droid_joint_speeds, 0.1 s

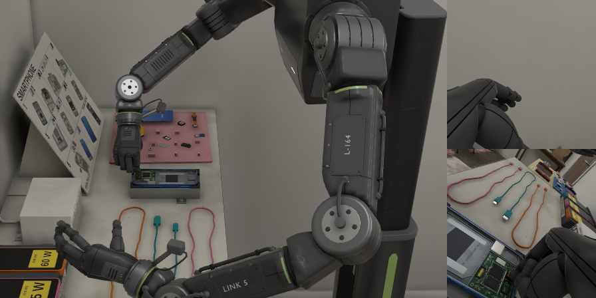R joints 35 53 -69 80 105 -49 -76, 419 -243 48, -9 1 -100, 17 98 0, 0, tips 18 37 67, 15 38 104, 5 36 63, -8 34 56, -19 32 50. L joints 6 48 -31 78 19 47 114, 510 271 249, 30 -94 17, -91 -34 -23, 81, tips 13 10 103, 18 -89 104, 3 -89 105, -11 -90 102, -24 -88 86. Torso joints 879. Base. Camera 450 1328 971, -13 -87 -48, -99 14 3

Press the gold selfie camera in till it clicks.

[-0.01, -0.05, 0.01, -0.09, 0.02, -0.02, -0.06, 1.00, 0.000, 0.000, 0.000, 0.000, 0.000, 0.000, 0.000, 0.000, 0.000, 0.000, 0.000, 0.000, 0.000, 0.000, 0.000, 0.01, -0.01, -0.01, -0.01, 0.00, 0.00, 0.01, 0.00, 0.000, 0.000, 0.000, 0.000, 0.000, 0.000, 0.000, 0.000, 0.000, 0.000, 0.000, 0.000, 0.000, 0.000, 0.000, -0.001, 0.000, 0.000, 0.00]
